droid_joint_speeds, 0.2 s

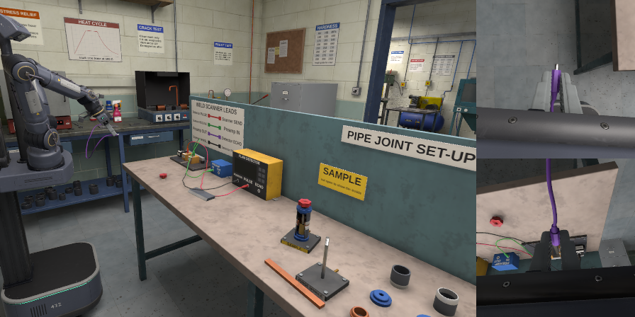R joints -53 -6 -31 130 -49 43 50, 384 -181 1074, 50 0 -87, -1 100 0, 10. L joints -43 -5 -20 130 -47 42 49, 384 176 1074, 50 0 -86, 0 -100 0, 10. Torso joints 540. Base. Camera 151 -1831 1401, 51 81 -28, 85 -52 3

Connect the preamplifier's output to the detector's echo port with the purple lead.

[0.00, 0.00, 0.00, 0.00, 0.00, 0.01, 0.01, 1.00, 0.00, -0.01, 0.00, 0.00, 0.00, 0.00, 0.00, 1.00, 0.000, 0.017, -0.115, 0.25]
